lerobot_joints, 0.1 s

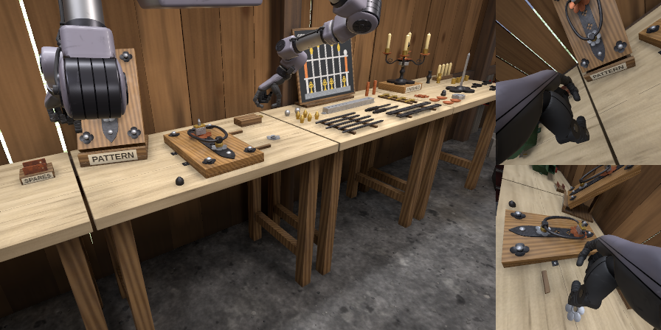R joints -31 58 112 82 -47 -44, 292 -390 974, -12 9 -99, 66 75 -1, 16, tips 15 25 109, 23 69 110, 5 44 74, -11 40 66, -27 37 60. L joints -44 8 140 -3 -59 14, 245 299 1033, 0 0 -100, -99 -10 0, 18, tips 16 -23 109, 23 -69 110, 5 -43 74, -11 -40 66, -27 -38 59. Torso joints 663. Base. Camera -744 327 1323, 78 -46 -43, -52 -85 -3
{"right_j1.pos": -31.1, "right_j2.pos": 58.0, "right_j3.pos": 111.6, "right_j4.pos": 82.5, "right_j5.pos": -47.0, "right_j6.pos": -44.2, "right_grip.pos": 17, "right_thumb_x.pos": 15.5, "right_thumb_y.pos": 24.7, "right_thumb_z.pos": 108.5, "right_index_x.pos": 22.9, "right_index_y.pos": 68.5, "right_index_z.pos": 109.6, "right_middle_x.pos": 5.0, "right_middle_y.pos": 43.6, "right_middle_z.pos": 74.4, "right_ring_x.pos": -11.3, "right_ring_y.pos": 40.0, "right_ring_z.pos": 66.2, "right_little_x.pos": -27.0, "right_little_y.pos": 37.3, "right_little_z.pos": 59.6, "left_j1.pos": -44.0, "left_j2.pos": 8.1, "left_j3.pos": 139.7, "left_j4.pos": -2.7, "left_j5.pos": -59.3, "left_j6.pos": 14.1, "left_grip.pos": 19, "left_thumb_x.pos": 15.9, "left_thumb_y.pos": -23.3, "left_thumb_z.pos": 108.6, "left_index_x.pos": 22.9, "left_index_y.pos": -68.7, "left_index_z.pos": 109.8, "left_middle_x.pos": 5.0, "left_middle_y.pos": -43.5, "left_middle_z.pos": 74.0, "left_ring_x.pos": -11.3, "left_ring_y.pos": -39.7, "left_ring_z.pos": 65.6, "left_little_x.pos": -27.1, "left_little_y.pos": -37.7, "left_little_z.pos": 59.0, "t1.pos": 663.2, "forward.pos": 0.0, "left.pos": 0.0, "turn_left.pos": 0.0}

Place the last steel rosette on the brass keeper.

{"right_j1.pos": -17.8, "right_j2.pos": 49.3, "right_j3.pos": 95.2, "right_j4.pos": 85.0, "right_j5.pos": -60.3, "right_j6.pos": -54.2, "right_grip.pos": 17, "right_thumb_x.pos": 15.5, "right_thumb_y.pos": 24.5, "right_thumb_z.pos": 108.6, "right_index_x.pos": 23.2, "right_index_y.pos": 68.8, "right_index_z.pos": 109.6, "right_middle_x.pos": 5.0, "right_middle_y.pos": 43.8, "right_middle_z.pos": 73.9, "right_ring_x.pos": -11.4, "right_ring_y.pos": 40.0, "right_ring_z.pos": 65.5, "right_little_x.pos": -27.2, "right_little_y.pos": 37.9, "right_little_z.pos": 58.9, "left_j1.pos": -44.0, "left_j2.pos": 8.2, "left_j3.pos": 139.7, "left_j4.pos": -2.6, "left_j5.pos": -59.3, "left_j6.pos": 14.2, "left_grip.pos": 19, "left_thumb_x.pos": 16.0, "left_thumb_y.pos": -23.3, "left_thumb_z.pos": 108.6, "left_index_x.pos": 23.4, "left_index_y.pos": -68.7, "left_index_z.pos": 109.8, "left_middle_x.pos": 5.0, "left_middle_y.pos": -43.9, "left_middle_z.pos": 73.6, "left_ring_x.pos": -11.5, "left_ring_y.pos": -39.7, "left_ring_z.pos": 65.7, "left_little_x.pos": -27.4, "left_little_y.pos": -37.9, "left_little_z.pos": 58.9, "t1.pos": 663.2, "forward.pos": 0.0, "left.pos": -0.1, "turn_left.pos": 0.0}
